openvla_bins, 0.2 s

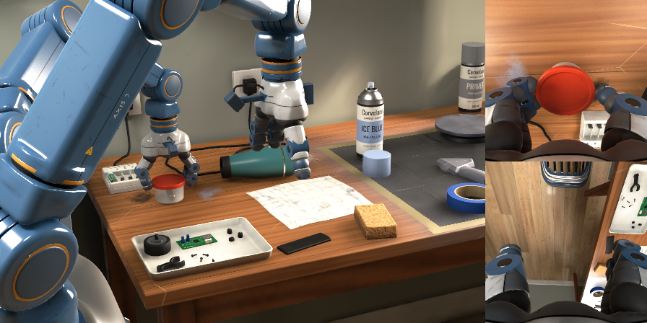R 61 -16 1229, 3 94 35, -34 -32 88, 115, tips 0 -72 116, 15 70 117, -15 70 117. L -167 38 1806, 3 94 35, -93 15 -33, 70, tips 0 47 116, 16 -45 117, -15 -46 117. Camera 712, -3 -94 -35

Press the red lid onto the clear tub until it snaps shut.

128 128 128 128 128 128 255 128 128 128 128 128 128 128 128 128 128 125 126 128 128 128 123 128 128 128 128 128 128 128 128 128
